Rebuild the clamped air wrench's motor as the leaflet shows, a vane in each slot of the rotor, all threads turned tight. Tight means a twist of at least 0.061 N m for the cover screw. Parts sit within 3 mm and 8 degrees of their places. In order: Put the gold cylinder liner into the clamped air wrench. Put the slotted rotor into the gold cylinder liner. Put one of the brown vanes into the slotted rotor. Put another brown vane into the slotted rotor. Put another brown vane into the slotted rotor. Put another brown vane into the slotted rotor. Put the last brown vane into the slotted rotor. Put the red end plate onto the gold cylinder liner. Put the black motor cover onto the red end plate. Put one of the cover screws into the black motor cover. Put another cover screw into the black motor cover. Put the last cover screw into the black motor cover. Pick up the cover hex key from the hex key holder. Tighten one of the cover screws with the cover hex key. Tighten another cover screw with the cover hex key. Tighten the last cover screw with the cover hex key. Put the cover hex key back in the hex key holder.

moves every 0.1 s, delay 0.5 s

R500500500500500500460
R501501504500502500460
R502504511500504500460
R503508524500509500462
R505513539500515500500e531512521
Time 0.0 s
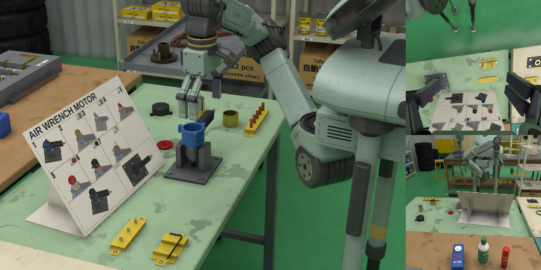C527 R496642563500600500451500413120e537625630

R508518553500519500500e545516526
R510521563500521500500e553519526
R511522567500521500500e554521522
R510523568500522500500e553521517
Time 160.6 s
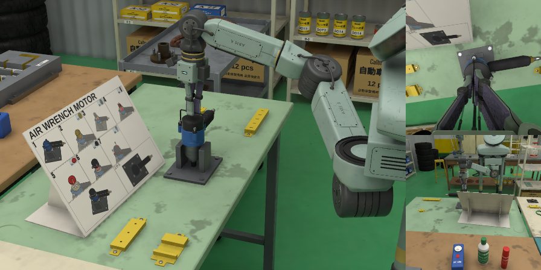C527 R489678643496600497536505593003e570646614

R484500513501441500500
R482500510501440500500
R481500507501443500500
R482500503501449500500
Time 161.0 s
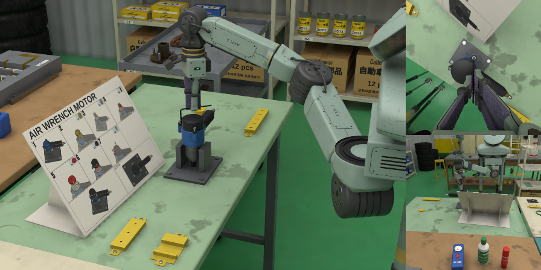C527 R488678651499600495455504589003e561649613

R484499500501457501500
R489499499501469501500
R492499498501479500500
R496500499501488500500
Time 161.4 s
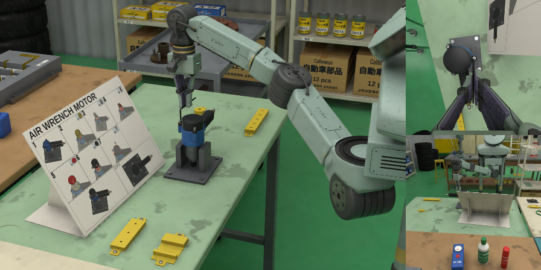C527 R482678656503600496404504527003e546649607

R497500499500493500500
hold
hold
hold
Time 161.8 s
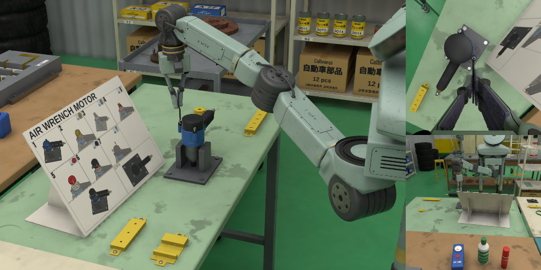C527 R476678656504600498404503473003e539648604

hold
R503500500500505502500
R504500499500509503500
R505501500499510503500
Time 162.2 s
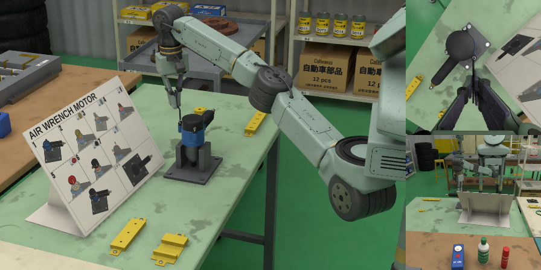C527 R475678656504600499407504465003e538648603

R502501499499508501500
R502502500499507500500
R502501500500507500500
R503502501500507500500
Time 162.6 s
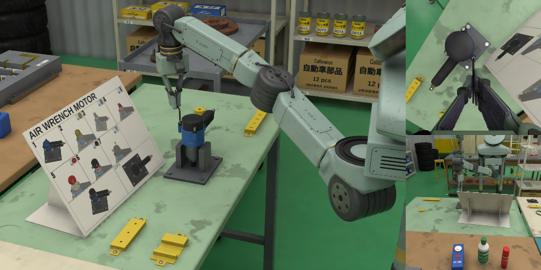C527 R476678656502600499404502471003e542649605

R502502500500507500500
R502502500500506500500
R501502500500504500500
hold
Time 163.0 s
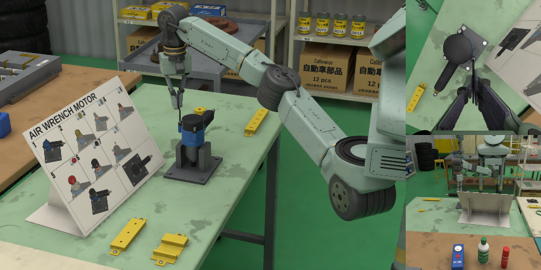C527 R477678656501600498402500481003e545649607

hold
R499500500500497500500
R498499500500493500500
R495497499501487500500
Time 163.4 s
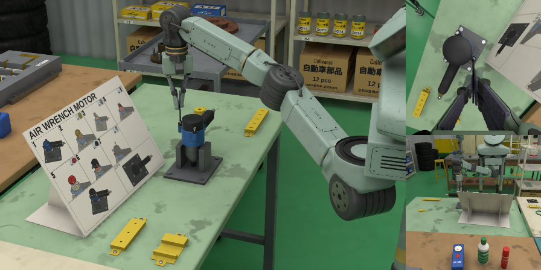C527 R478679656500600498401500490003e546649608

R494497499501483500500
R495498501500487500500
hold
hold
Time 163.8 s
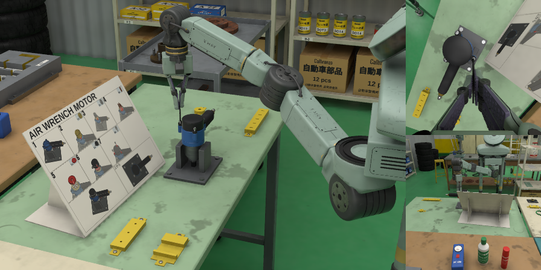C527 R478679656500600498401500485003e545649607

hold
hold
hold
hold
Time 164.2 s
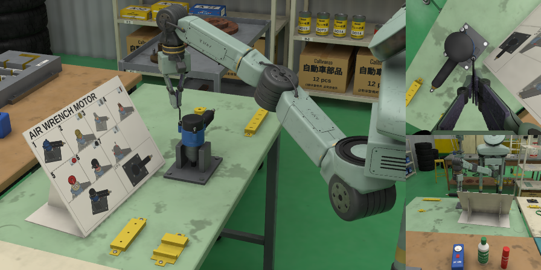C527 R476678656501600498405500469003e542649605

R501501498501502500500
R502502498501504500500
R503502499500506500500
R502502500499507500500
R502501500500508500500
R503502501500508500500
R503502501500507500500
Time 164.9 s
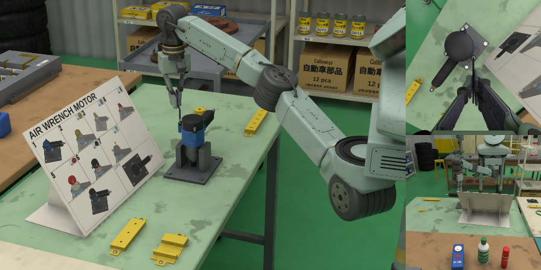C527 R476678656501600499404501471003e544649606

R502503500500507500500
R502503500500505500500
R501503500500503500500
hold
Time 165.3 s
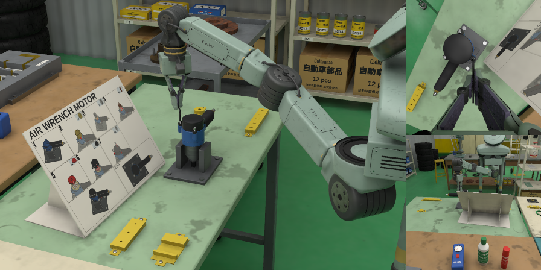C527 R477678656501600499402501481003e546649607

hold
R498501500500497499500
R497499500500493499500
R495498500500487500500
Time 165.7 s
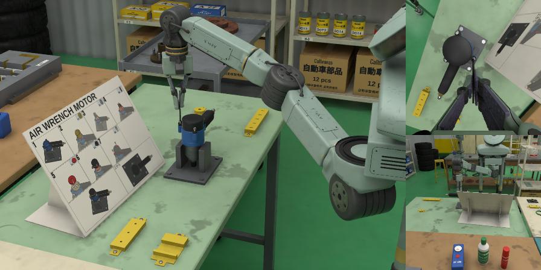C527 R478678656500600498401500490003e547649608

R494497500500483500500
R496498500501488500500
R497499500501494500500
R500500501
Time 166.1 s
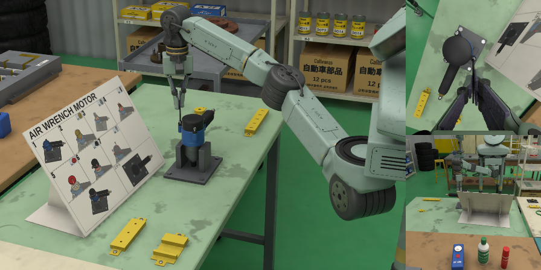C527 R478679656501600498401500488003e545649607

hold
hold
hold
hold
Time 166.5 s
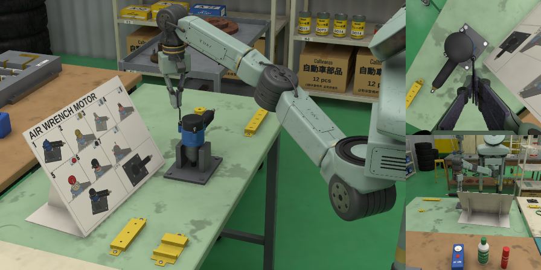C527 R476678656501600499405501470003e543648606

R502501499500506500500
R504502499500511499500
R504502500500511499500
R503501500500509500500
R503501500500508500500
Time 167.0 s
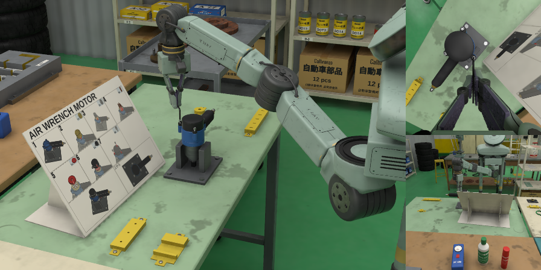C527 R476678656501600499405501470003e543648605

R503501500500508500500
R502502500500507500500
R502503500500506500500
R502502500500505500500
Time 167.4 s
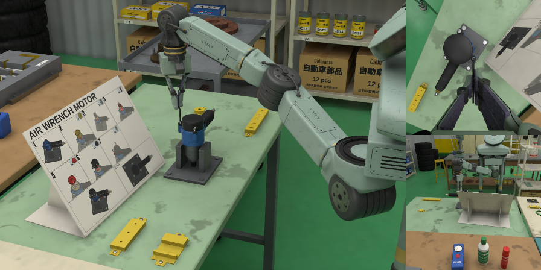C527 R477678656502600499401501483003e545649607

R502500500500504500500
hold
hold
hold
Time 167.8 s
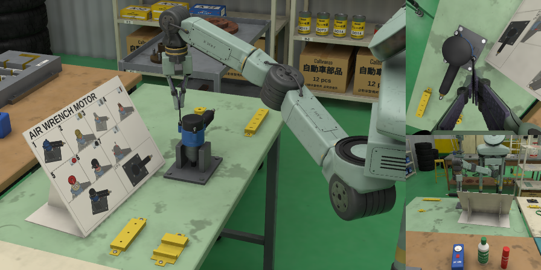C527 R478679656501600499400501493003e547649608

R504500500500510500500
R507500499500521500500
R512501498499535500500
R514501496499545499500
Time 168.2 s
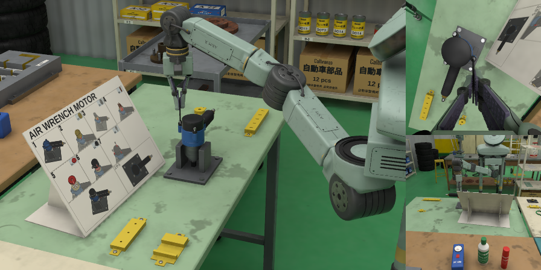C527 R479679656501600499400501497003e548649608

R515501492499552499500
R515500488500557499500
R513500485500559499500
R509500482499561499500
